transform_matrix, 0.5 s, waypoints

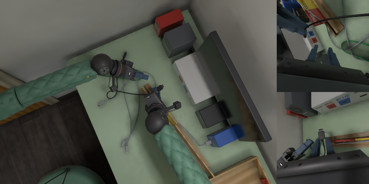R 811 -194 917, 63 24 -74, -34 -77 -54, 18. L 858 -112 895, 26 -77 -58, 19 63 -75, 34. Base. Camera 597 -188 2133, 15 5 -99, 42 -91 2
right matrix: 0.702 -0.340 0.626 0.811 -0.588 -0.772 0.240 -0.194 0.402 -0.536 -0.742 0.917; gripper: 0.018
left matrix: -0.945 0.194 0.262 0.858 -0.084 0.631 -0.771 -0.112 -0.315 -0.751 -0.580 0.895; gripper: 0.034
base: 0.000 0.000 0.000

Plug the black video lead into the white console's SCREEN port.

right matrix: 0.678 -0.553 0.484 0.802 -0.582 -0.806 -0.106 -0.272 0.448 -0.210 -0.869 0.895; gripper: 0.000
left matrix: -0.945 0.195 0.263 0.857 -0.085 0.631 -0.771 -0.112 -0.317 -0.751 -0.580 0.896
